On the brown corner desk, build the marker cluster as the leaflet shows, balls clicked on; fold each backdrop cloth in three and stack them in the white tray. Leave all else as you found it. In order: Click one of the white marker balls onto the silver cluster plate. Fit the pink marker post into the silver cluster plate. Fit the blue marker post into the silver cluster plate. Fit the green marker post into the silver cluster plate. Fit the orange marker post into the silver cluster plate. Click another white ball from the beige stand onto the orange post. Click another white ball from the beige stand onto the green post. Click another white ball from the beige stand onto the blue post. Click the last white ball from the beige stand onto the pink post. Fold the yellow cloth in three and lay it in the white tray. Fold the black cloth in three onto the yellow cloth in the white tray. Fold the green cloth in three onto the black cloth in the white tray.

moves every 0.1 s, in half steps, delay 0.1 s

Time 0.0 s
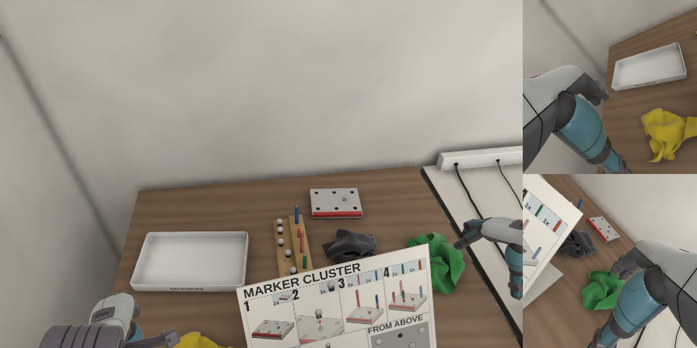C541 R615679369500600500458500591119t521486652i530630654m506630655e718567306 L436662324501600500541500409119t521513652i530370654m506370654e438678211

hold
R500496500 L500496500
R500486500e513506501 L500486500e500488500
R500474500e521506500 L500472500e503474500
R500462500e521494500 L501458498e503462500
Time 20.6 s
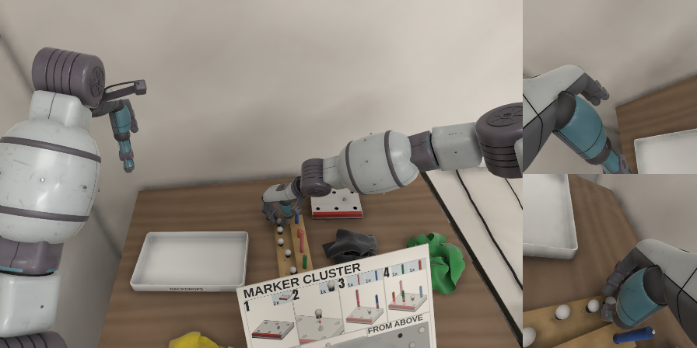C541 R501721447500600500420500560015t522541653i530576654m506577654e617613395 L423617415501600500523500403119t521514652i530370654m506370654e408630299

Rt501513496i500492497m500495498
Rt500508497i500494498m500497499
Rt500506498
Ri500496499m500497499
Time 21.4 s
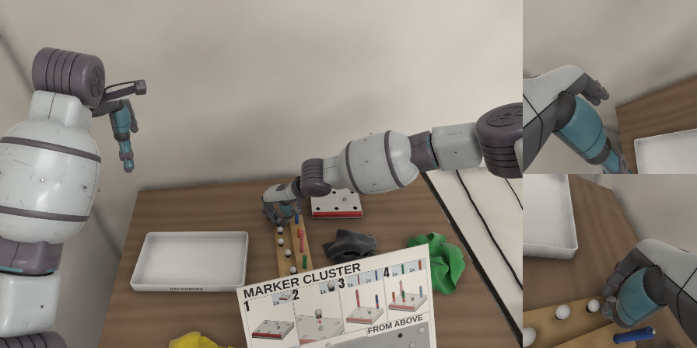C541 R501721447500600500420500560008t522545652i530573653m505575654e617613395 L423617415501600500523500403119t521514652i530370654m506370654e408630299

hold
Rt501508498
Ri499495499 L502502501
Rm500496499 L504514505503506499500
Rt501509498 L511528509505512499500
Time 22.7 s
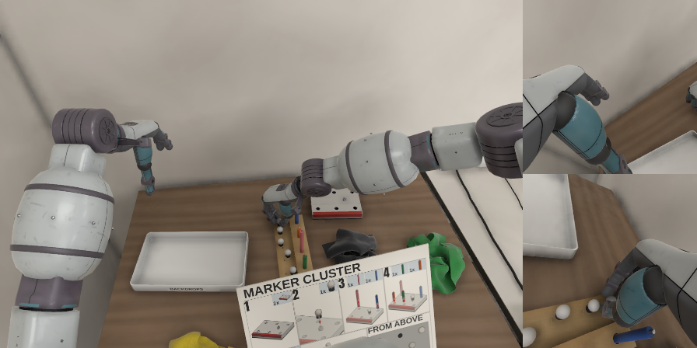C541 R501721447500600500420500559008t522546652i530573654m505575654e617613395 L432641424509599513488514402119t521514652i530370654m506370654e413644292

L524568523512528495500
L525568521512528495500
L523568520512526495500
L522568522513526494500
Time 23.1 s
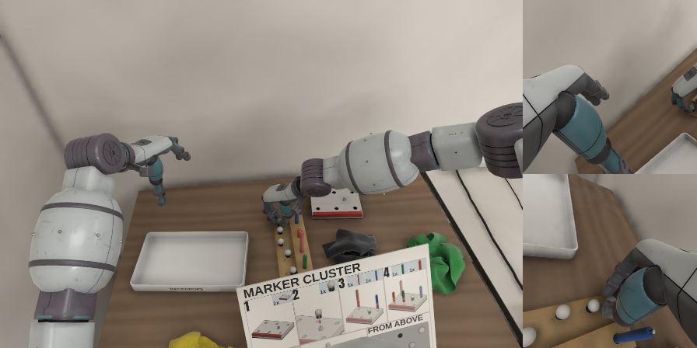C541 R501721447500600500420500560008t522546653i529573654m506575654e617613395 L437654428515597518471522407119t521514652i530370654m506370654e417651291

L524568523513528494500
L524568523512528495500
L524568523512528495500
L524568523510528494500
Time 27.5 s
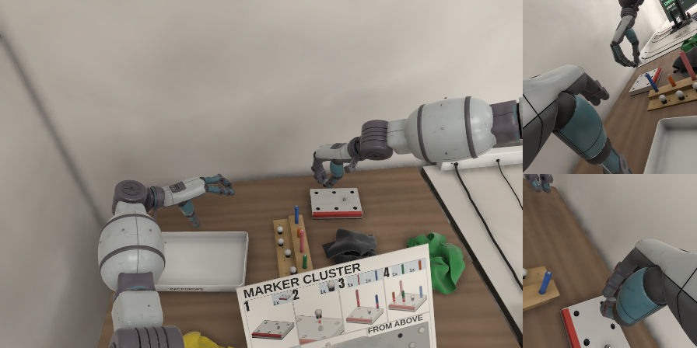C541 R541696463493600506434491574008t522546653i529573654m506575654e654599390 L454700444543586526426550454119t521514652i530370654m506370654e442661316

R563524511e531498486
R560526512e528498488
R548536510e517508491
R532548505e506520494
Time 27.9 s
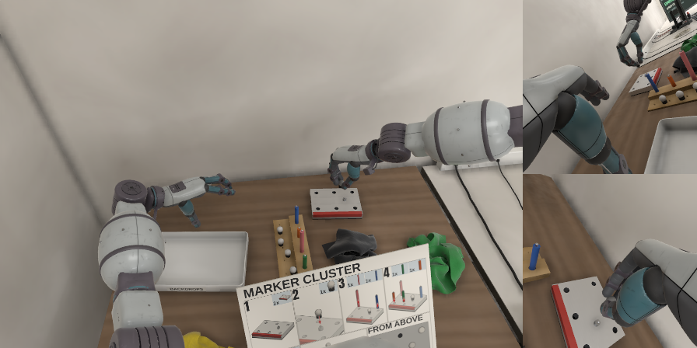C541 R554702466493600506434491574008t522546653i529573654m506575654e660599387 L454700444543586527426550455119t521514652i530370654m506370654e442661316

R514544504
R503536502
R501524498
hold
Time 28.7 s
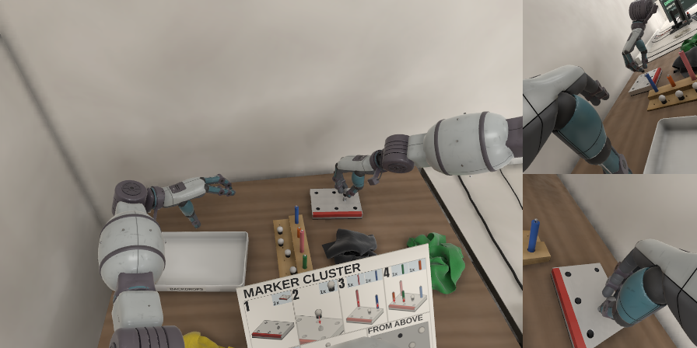C541 R557711466493600506434491574008t522546653i529573654m506575654e660604387 L454700444543586526426550454119t521514652i530370654m506370654e442661316

R500504500
R500510500
R497514501
R499512502
R499506502
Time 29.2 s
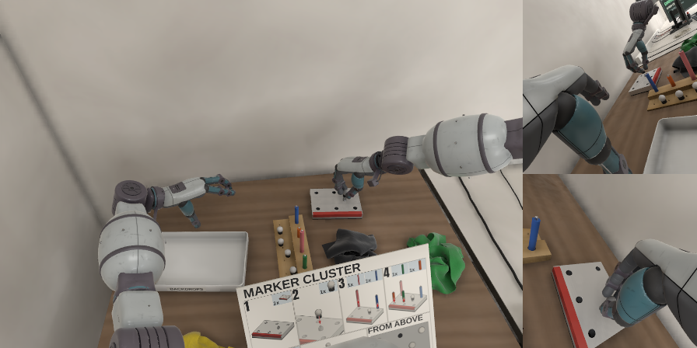C541 R556712466493600506434491574008t522546653i529573654m506575654e660605387 L454700444543586526426550454119t521514652i530370654m506370654e442661316

hold
hold
hold
Rt501514495i500492497m500494498
R501502498t502521492i500487495m500492497
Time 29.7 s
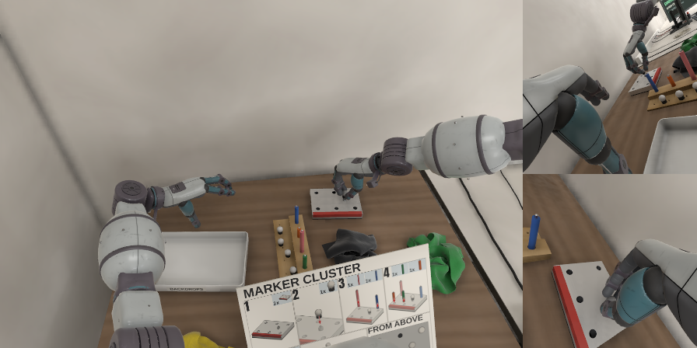C541 R556713466493600506434491574008t522546653i529573654m506575654e659606387 L454700444543586526426550454119t521514652i530370654m506370654e442661316

Rt502522492
R502504501t502522491i499486495m501491496
R502506501i499487495
R500508500m501490496
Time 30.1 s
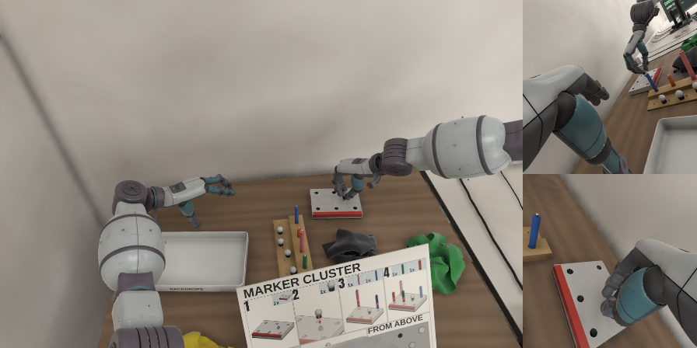C541 R556714466493600506434491574006t522547652i530571654m505575654e660606387 L454700444543586526426550454119t521514652i530370654m506370654e442661316

hold
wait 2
R500502500
R500504500
hold
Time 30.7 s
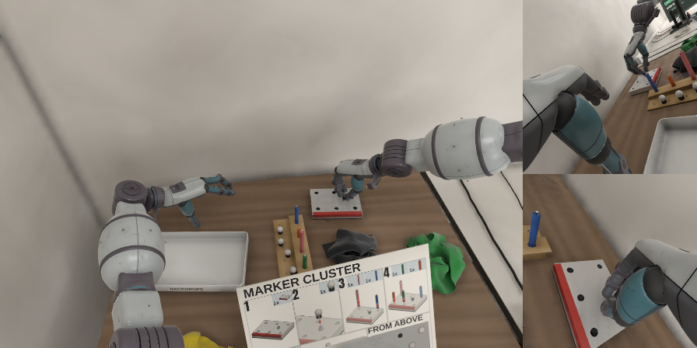C541 R556715466493600506434491574006t522547652i530571654m506575654e659607387 L454700444543586526426550454119t521514652i530370654m506370654e442661316

hold
R500506500
hold
hold
R501508498
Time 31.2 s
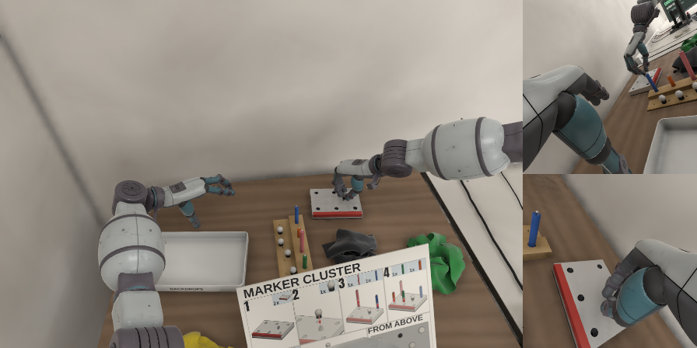C541 R556715466493600506434491574006t522547652i530571653m506575654e659607387 L454700444543586526426550454119t521514652i530370654m506370654e442661316

R501510498
hold
hold
R500512500
R500514500
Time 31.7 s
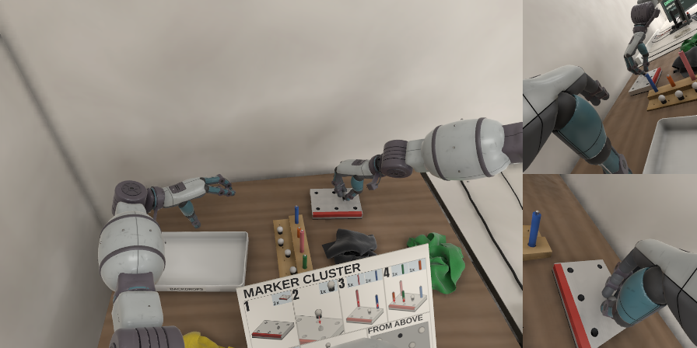C541 R556715466492600506434490574006t522547652i530571653m506575654e659607386 L454700444543586526426550454119t521514652i530370654m506370654e442661316

hold
hold
R501516498t502524490i499486494m501489495
Rt502525490i499485494
R503516499
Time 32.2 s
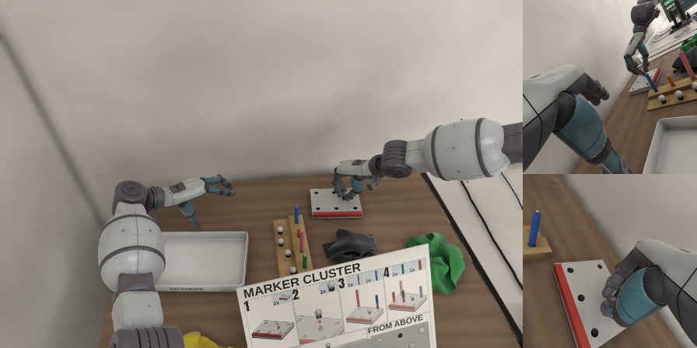C541 R556715466492600506434490574005t522547652i530571653m506575654e659607386 L454700444543586526426550454119t521514652i530370654m506370654e442661316

hold
hold
R502518501
hold
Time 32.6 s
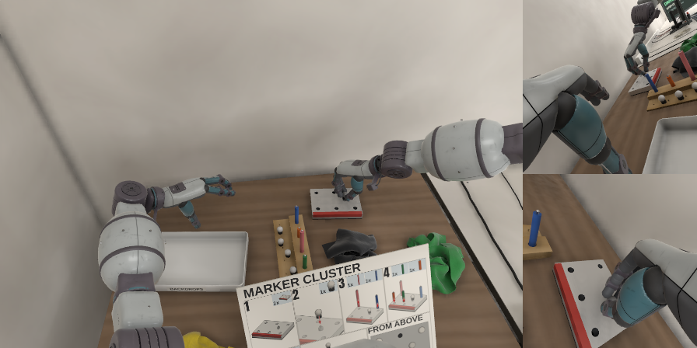C541 R556715466492600506434490574005t522547652i529571653m506574654e659608386 L454700444543586526426550454119t521514652i530370654m506370654e442661316

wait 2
R503520499
R503522499
hold
Rt503526489i500484494m501490496
hold
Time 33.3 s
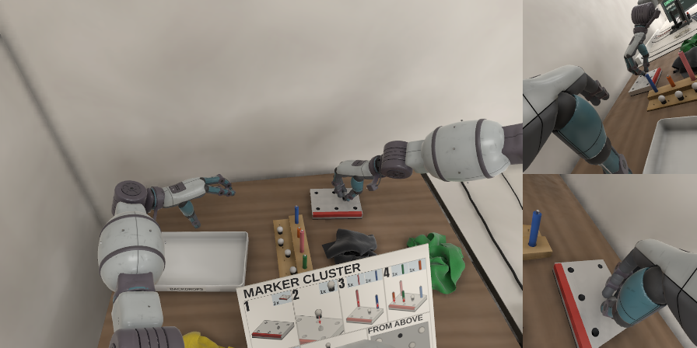C541 R556715466492599507434490574005t522547652i530571653m506574654e659608386 L454700444543586527426550455119t521514652i530370654m506370654e442661316

hold
R500518500
R500512500
R500508500
R500502500
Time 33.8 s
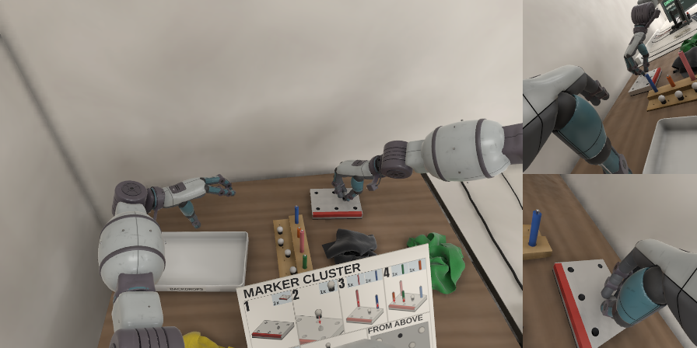C541 R556715466493600506434490574004t522547652i531569653m506575654e659608386 L454700444543586526426550454119t521514652i530370654m506370654e442661316

R500498500
R500494500e498486503
hold
hold
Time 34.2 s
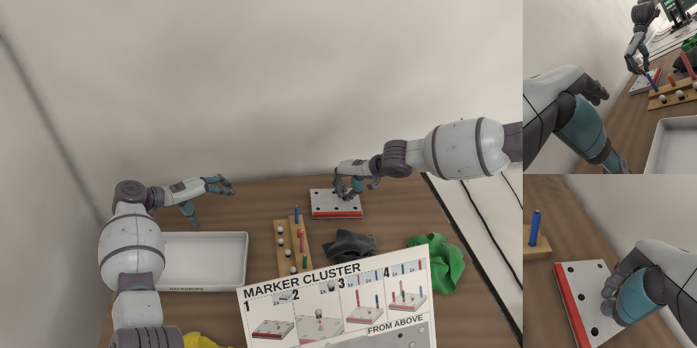C541 R556715466493600506434491574004t522547652i531569653m506575654e659607387 L454700444543587526426550454119t521514652i530370654m506370654e442661316

R500494500
hold
Rt502520493i499490496m501491497
R500502500t500505499i499500500m500497499
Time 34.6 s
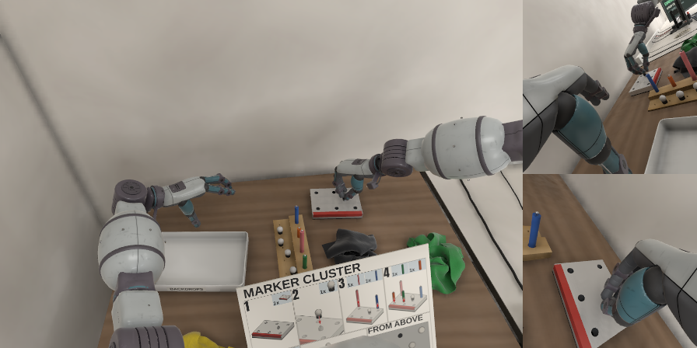C541 R556714466493600506434491574000t523550651i530564652m506575655e659606387 L454699444543586527426550455119t521514652i530370654m506370654e442661316

R500508500t499496501i500504502m500500499
Ri501505501m500501499
Rt499496500m500502500
Rt499497500i501503500
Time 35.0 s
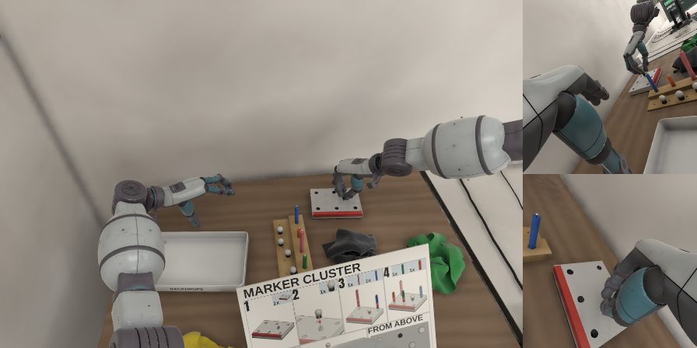C541 R556714466493600506434491574003t523548652i531568653m506575654e659606387 L454700444543586527426550455119t521514652i530370654m506370654e442661316

Rt499496500i500504500m500504500
Rt499490501i500508501m500508500
R501498498t499489501i499508501
R500482500t499493501i499507501m500503500
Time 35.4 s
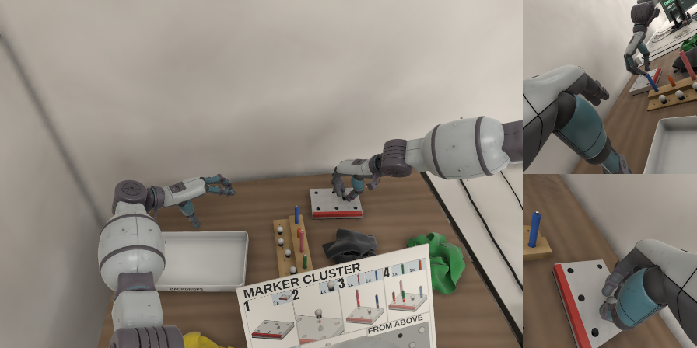C541 R556715466493600506434491574014t522542652i531574653m506580654e659606387 L454700444543586526426550454119t521514652i530370654m506370654e442661316

R498462499i499504501m500499501
R496444495m500497500
R488440486498498499500
R474442478498494496500e500458507
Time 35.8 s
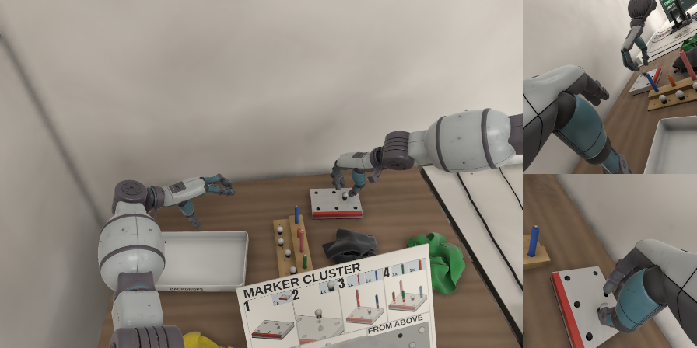C541 R556708466493600506434491574026t521535653i530581655m506582655e661603386 L454700444543586526426550454119t521514652i530370654m506370654e442661316

R461450468496492495500e487456513
R452458460494490494500e480462514
R449464456493490491500
R448464453495490492500
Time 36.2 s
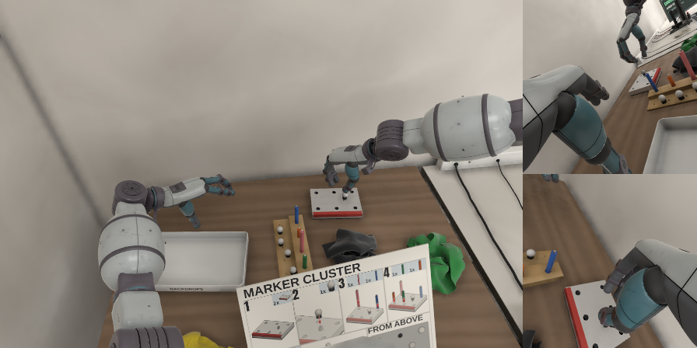C541 R548696458496600503429495570026t521535653i530581655m506581654e660595388 L454700444543586526426550454119t521514652i530370654m506370654e442661316

R450468450494490494500
R453476447
R453482442498496499500e483490509
R456494437
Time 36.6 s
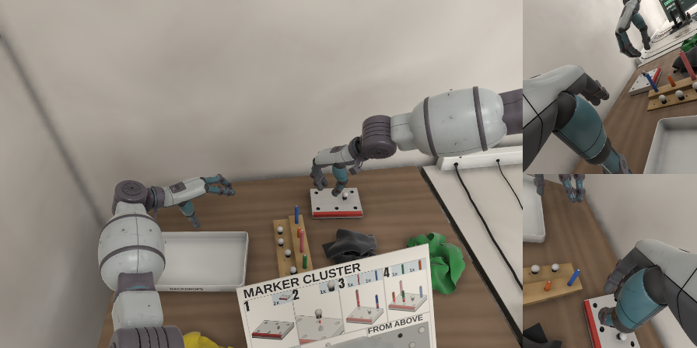C541 R538690448499600500425499567026t521535653i530581655m506581654e656591390 L454700444543586526426550454119t521514652i530370654m506370654e442661316

R457498435
R458498433
R458498433
R457498435e478508506
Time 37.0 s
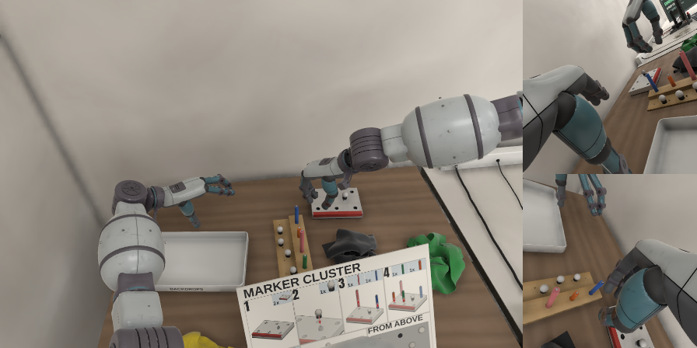C541 R529689434499600500425499566026t521535653i530581655m506581654e654592391 L454700444543586526426550454119t521514652i530370654m506370654e442661316

R457500435
R457500435
R464508442
R474510461
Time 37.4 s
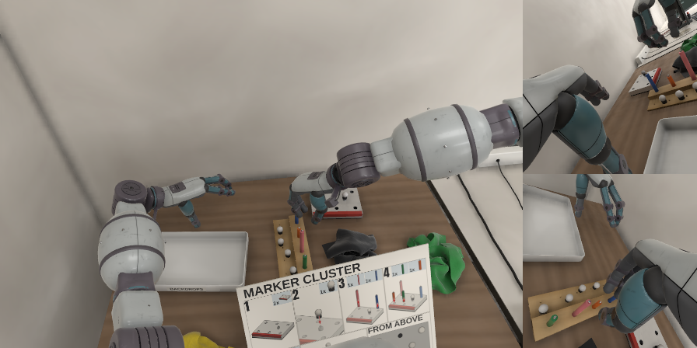C541 R520689421500600500425500566026t521535653i530581655m506581654e649595392 L454700444543586526426550454119t521514652i530370654m506370654e442661316

R486512480
hold
R501504498
hold
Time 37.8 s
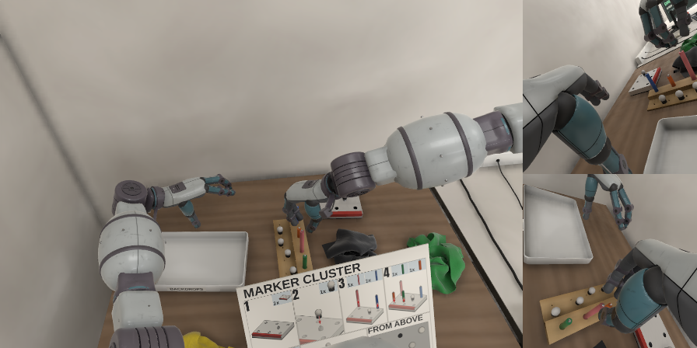C541 R518691417500600500425500566026t521535653i530581655m506581654e647598393 L454700444543586526426550454119t521514652i530370654m506370654e442661316

hold
hold
R499510502
R499520502t500501500i500499500m500499500
R498534499t500503500i500498500e490514501
